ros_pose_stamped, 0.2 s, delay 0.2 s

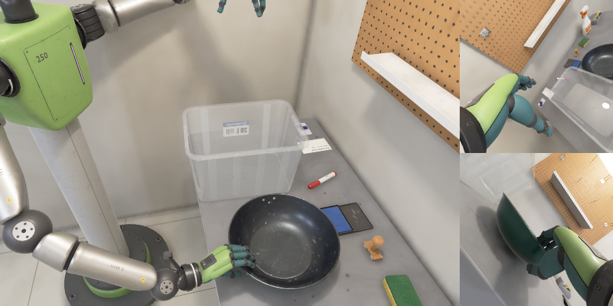R 713 -220 58, 68 31 -66, 38 63 68, 39, tips 15 20 125, 21 74 126, 4 74 125, -12 75 122, -28 76 109. L 562 276 571, 0 0 -100, -100 -4 0, 96, tips 15 12 123, 21 -106 124, 4 -106 125, -13 -107 122, -28 -104 102. Camera 807 -667 881, -21 72 -66, 96 28 0
right_pose: {position: {x: 0.7132, y: -0.2199, z: 0.0580}, orientation: {x: 0.319, y: 0.855, z: 0.289, w: 0.290}}
right_gripper: {position: 0.0386}
right_thumb: {thumb_x: 0.0149, thumb_y: 0.0199, thumb_z: 0.1246}
right_index: {index_x: 0.0210, index_y: 0.0736, index_z: 0.1255}
right_middle: {middle_x: 0.0041, middle_y: 0.0735, middle_z: 0.1251}
right_ring: {ring_x: -0.0124, ring_y: 0.0747, ring_z: 0.1218}
right_little: {little_x: -0.0276, little_y: 0.0762, little_z: 0.1091}
left_pose: {position: {x: 0.5623, y: 0.2761, z: 0.5710}, orientation: {x: 0.722, y: -0.692, z: 0.000, w: 0.000}}
left_gripper: {position: 0.0960}
left_thumb: {thumb_x: 0.0150, thumb_y: 0.0119, thumb_z: 0.1231}
left_index: {index_x: 0.0211, index_y: -0.1056, index_z: 0.1242}
left_middle: {middle_x: 0.0040, middle_y: -0.1062, middle_z: 0.1253}
left_ring: {ring_x: -0.0126, ring_y: -0.1069, ring_z: 0.1215}
left_little: {little_x: -0.0282, little_y: -0.1043, little_z: 0.1022}

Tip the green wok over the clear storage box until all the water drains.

right_pose: {position: {x: 0.7200, y: -0.2119, z: 0.0385}, orientation: {x: 0.320, y: 0.855, z: 0.288, w: 0.290}}
right_gripper: {position: 0.0390}
right_thumb: {thumb_x: 0.0150, thumb_y: 0.0196, thumb_z: 0.1246}
right_index: {index_x: 0.0209, index_y: 0.0738, index_z: 0.1256}
right_middle: {middle_x: 0.0041, middle_y: 0.0737, middle_z: 0.1251}
right_ring: {ring_x: -0.0125, ring_y: 0.0751, ring_z: 0.1217}
right_little: {little_x: -0.0275, little_y: 0.0760, little_z: 0.1090}
left_pose: {position: {x: 0.5622, y: 0.2761, z: 0.5711}, orientation: {x: 0.722, y: -0.692, z: 0.000, w: 0.000}}
